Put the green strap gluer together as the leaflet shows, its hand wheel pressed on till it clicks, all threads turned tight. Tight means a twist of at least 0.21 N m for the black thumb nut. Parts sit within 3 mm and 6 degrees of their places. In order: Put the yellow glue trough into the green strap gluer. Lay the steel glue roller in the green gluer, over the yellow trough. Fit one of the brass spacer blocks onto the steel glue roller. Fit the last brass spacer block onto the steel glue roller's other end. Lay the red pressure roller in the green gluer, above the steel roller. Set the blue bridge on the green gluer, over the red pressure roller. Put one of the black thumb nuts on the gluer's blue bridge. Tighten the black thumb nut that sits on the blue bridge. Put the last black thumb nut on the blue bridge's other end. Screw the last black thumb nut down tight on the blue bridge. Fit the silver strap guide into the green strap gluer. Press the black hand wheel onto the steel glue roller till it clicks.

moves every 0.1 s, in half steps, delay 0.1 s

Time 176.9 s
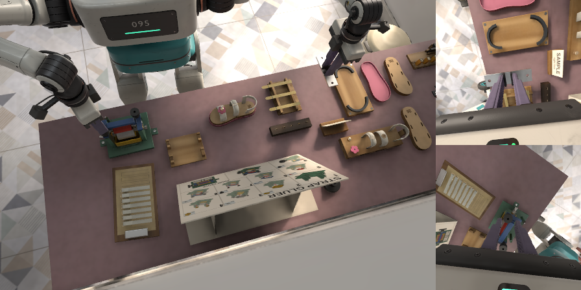C570 R423710340501600500441500581034e354636368 L600726402500600500525500403022e579684469

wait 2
B501500499
B508500490
B519500475
B526499466
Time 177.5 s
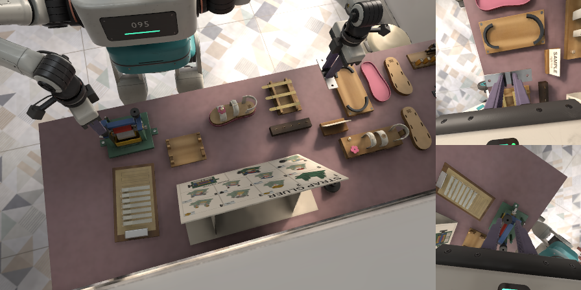C570 R420710338501600500444501583034e352636368 L599726393500600499522499402022e581684461

R499502498502500501500 L497502495 B523499470
L498500499 B511500485
L501498504
hold
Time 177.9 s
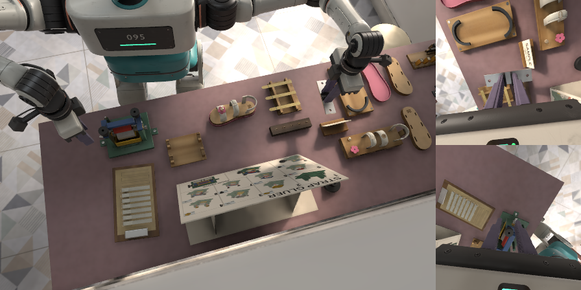C570 R415710333500600501448500586034e349636367 L597726378500600500516500401022e583684447

hold
hold
R501500498
hold
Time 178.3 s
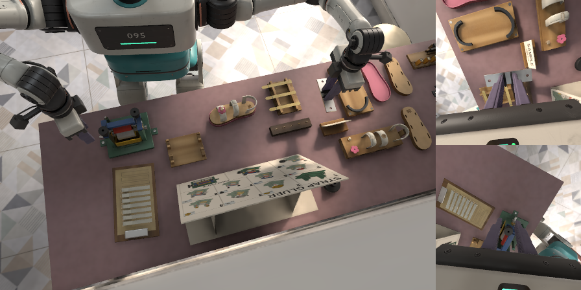C570 R416710333500600501448500586034e349636367 L597726378500600500516500401022e582684447

R500500500
hold
hold
R496502484 L480498496500506500500
R490504465e502504494 L457496489500510500500e500488500
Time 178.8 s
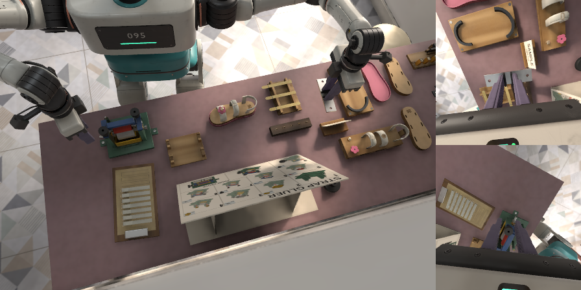C570 R416710332500600500448500586034e349636367 L597726378500600500516500401022e582684447

R478506435e506514481 L440492484500514500500e501480498
R470508405 L426492482500520500500e502488492
R466512383 L404490477499526502500
R461512373 L387488474499528502500
